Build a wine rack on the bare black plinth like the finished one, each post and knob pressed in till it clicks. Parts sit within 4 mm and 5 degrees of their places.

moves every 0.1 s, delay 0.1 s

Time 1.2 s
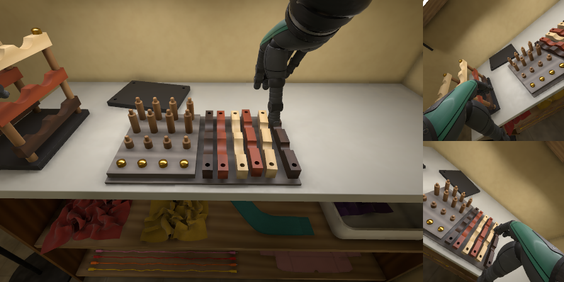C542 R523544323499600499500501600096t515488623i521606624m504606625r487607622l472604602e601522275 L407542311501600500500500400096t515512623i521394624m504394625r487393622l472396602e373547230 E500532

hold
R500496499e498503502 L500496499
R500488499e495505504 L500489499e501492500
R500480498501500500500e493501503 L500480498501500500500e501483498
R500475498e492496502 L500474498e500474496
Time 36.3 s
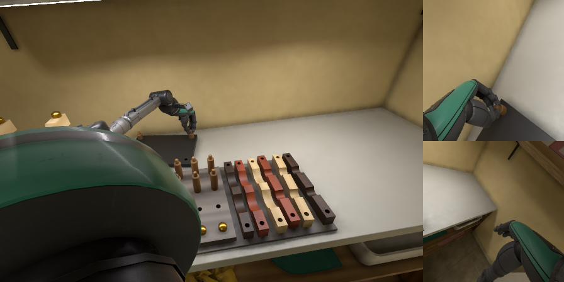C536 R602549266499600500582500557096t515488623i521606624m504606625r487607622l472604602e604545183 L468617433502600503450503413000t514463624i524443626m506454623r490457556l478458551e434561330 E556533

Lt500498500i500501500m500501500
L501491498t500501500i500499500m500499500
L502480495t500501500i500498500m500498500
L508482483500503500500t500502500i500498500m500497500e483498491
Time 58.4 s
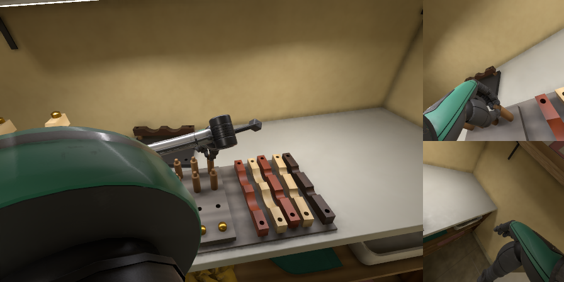C536 R602549266499600500582501557096t515488623i521606624m504606625r487607622l472604602e604545183 L492605374493598516539518410004t515463624i524443626m506444625r491460563l479461557e423569319 E556533

L500496499
L500490500
L499483501r499499498l500499498
L495476504
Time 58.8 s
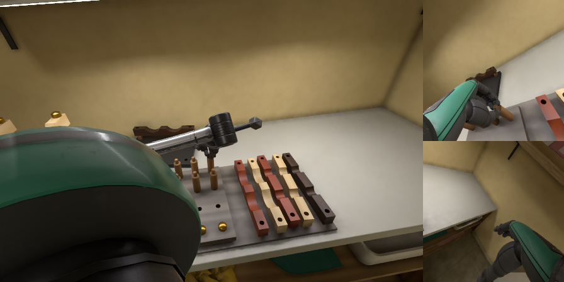C535 R602549266499600500582501557096t515488623i521606624m504606625r487607622l472604602e604545183 L492603373493598516539518410004t515463624i524443626m507445626r491460561l479460555e423568319 E556533

L489472508500499501500e498496501
L480470514500497501500e498497499
L472469521500495500500e496501496
L466476526500494500500e495503494
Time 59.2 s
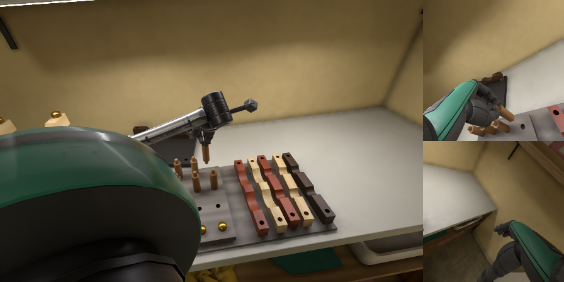C535 R602548266499600500582501557096t515488623i521606624m504606625r487607622l472604602e604545183 L487591377492598516540518410004t515463624i524443626m507445626r490459559l479459554e422568319 E556533

L462485529501493500500e495503493
L460492531501492500500
L460496532501491501500
L460499531501491501500
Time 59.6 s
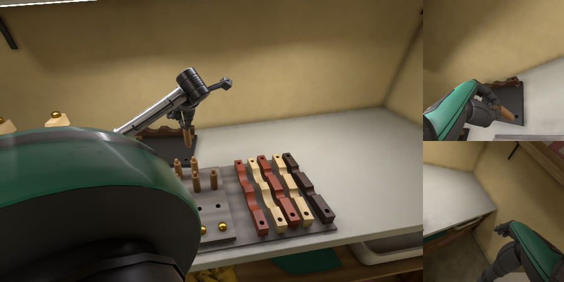C536 R602548266499600500582500557096t515488623i521606624m504606625r487607622l472604602e604545183 L471583390491598515549518415004t515463624i524443626m507445626r490459559l479459554e420569316 E556533

L460499531501492500500e498498499
L459498532501492500500e499495502
L459498532501492501500e501493505
L460499532501491501500e502492507
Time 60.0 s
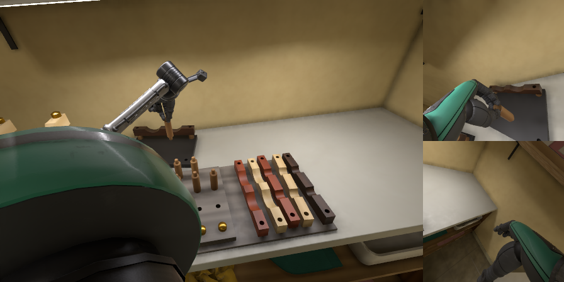C535 R602549266499600500582500557096t515488623i521606624m504606625r487607622l472604602e604545183 L453583403489598514560518422004t515463624i524443626m507445626r490459559l479459554e420569316 E556533

L460498532501491500500e503489509
L461498532501492500500
L461498532501492501500
L460500532501492501500
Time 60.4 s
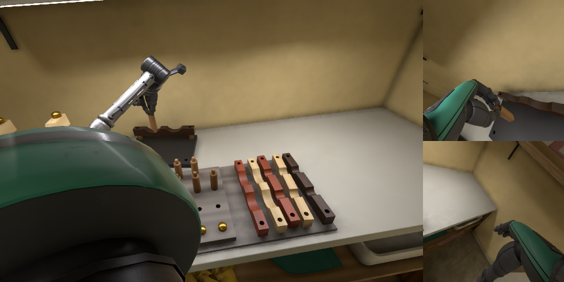C535 R602549266499600500582500557096t515488623i521606624m504606625r487607622l472604602e604545183 L435583417488598512569517430004t515463624i524443626m507445626r490459559l479459554e422564320 E556533

L461500532501492501500
L465503530501494501500
L469505527501496500500
L477507519502497500500
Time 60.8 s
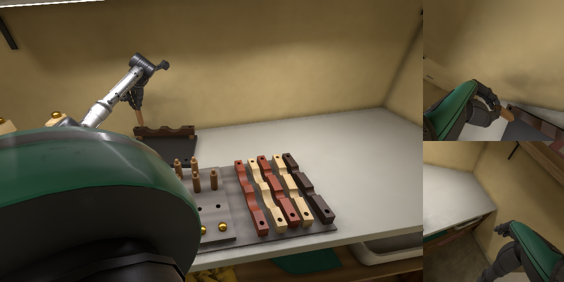C535 R602549266499600500582500557096t515488623i521606624m504606625r487607622l472604602e604545183 L416584431486598510577518439004t515463624i524443626m507445626r490459559l479459554e427553328 E556533

L486506512
L494504506t501494498
hold
hold
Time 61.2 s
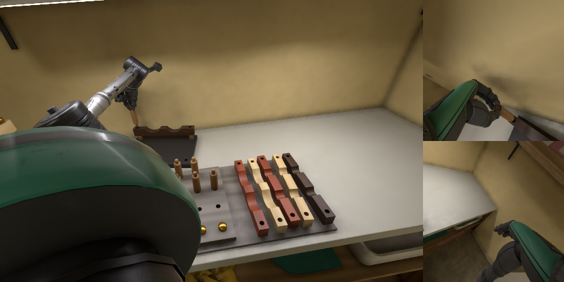C535 R602549266499600500582500557096t515488623i521606624m504606625r487607622l472604602e604545183 L411586436485598511578519441004t515463624i524443626m507445626r490459559l479459554e429549330 E556533

hold
L500501498
L500502497
L500502497
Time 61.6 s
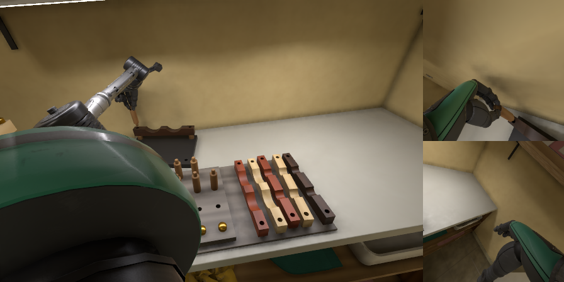C535 R602549266499600500582501557096t515488623i521606624m504606625r487607622l472604602e604545183 L411587436485598512578519441004t516463624i524443626m507445626r490459559l479459554e428550330 E556533

L500502499
L500504500
L500505500
L499506500e498497499
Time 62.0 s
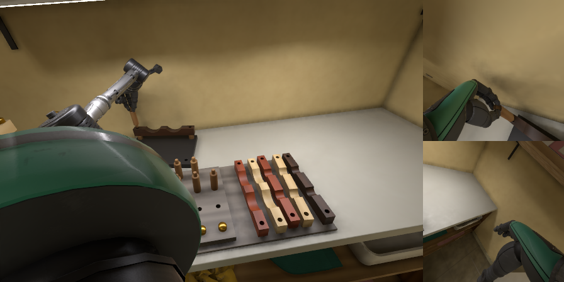C535 R602549266499600500582500557096t515488623i521606624m504606625r487607622l472604602e604545183 L411588435485598512578519441004t516463624i524443626m507445626r490459559l479459554e428552329 E556533

L499506500e498495500
L500503500e500499501
L500500500500500500500e501500502
L500500500e501500501
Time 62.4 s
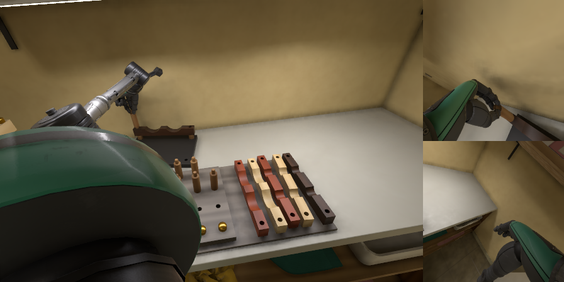C535 R602549266499600500582500557096t515488623i521606624m504606625r487607622l472604602e604545183 L410590435485598512578519441004t516463624i524443626m507445626r490459559l479459554e428551329 E556533

hold
hold
L500503500
L500506500
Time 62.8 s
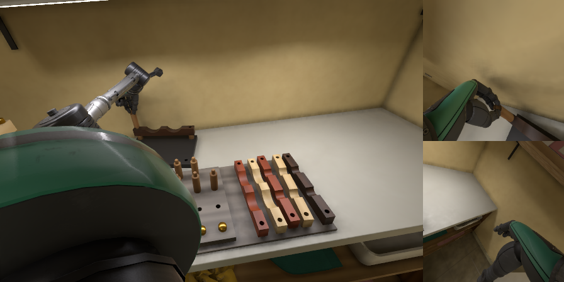C535 R602549266499600500582501557096t515488623i521606624m504606625r487607622l472604602e604545183 L410591435485598512578519441004t516463624i524443626m507445626r490459559l479459554e428551329 E556533

L498511500
L497516499
L496518498
L495520499
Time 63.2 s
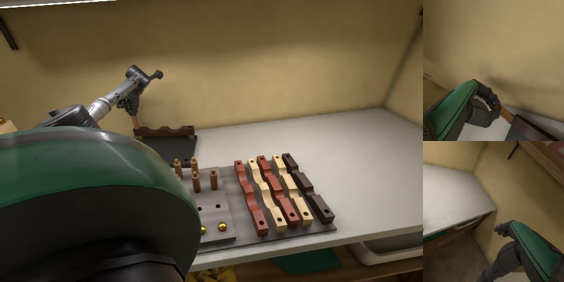C535 R602549266499600500582500557096t515488623i521606624m504606625r487607622l472604602e604545184 L410593436485598513578520441003t516462624i524442626m507445626r490459559l479459554e428551330 E556533

L495521501
L494522501
hold
hold
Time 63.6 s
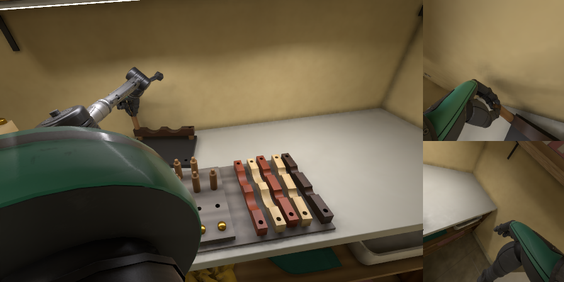C535 R602549266499600501582500557096t515488623i521606624m504606625r487607622l472604602e603545185 L410593437485598514578521441003t516461623i524442626m507444625r490459559l479459554e427552331 E556533

hold
L496514501
L498507501
L499501501
L500496500
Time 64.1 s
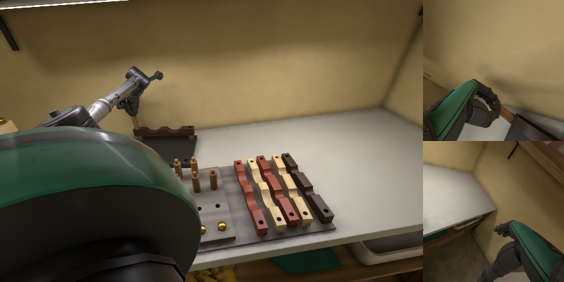C535 R602549266499600500582500557096t515488623i521606624m504606625r487607622l472604602e604545184 L410593436485598512578520441003t516461623i524442626m507444625r490459559l479459554e428552330 E556533

L500495499
L500496499
hold
hold
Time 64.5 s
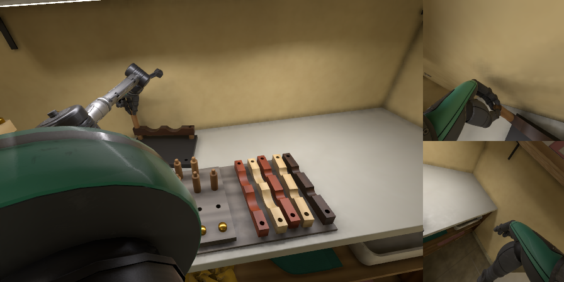C536 R602549266499600500582501557096t515488623i521606624m504606625r487607622l472604602e604545183 L410592435485598512578519441004t516463624i524443626m507445626r490459559l479459554e428552329 E556533

hold
hold
Lt500493499i499503499
L499498500
